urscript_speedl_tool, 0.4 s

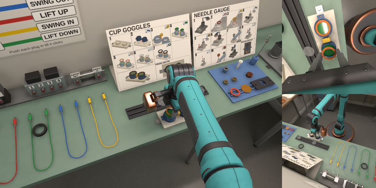R 155 750 474, 0 100 0, 36 0 -93, 45. Camera 821, 3 80 60, 100 -3 0

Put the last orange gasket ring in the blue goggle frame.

speedl(in_tool([0.000, -0.002, 0.026, 0.00, 0.00, 0.00]), a=5)
rq_move(164)
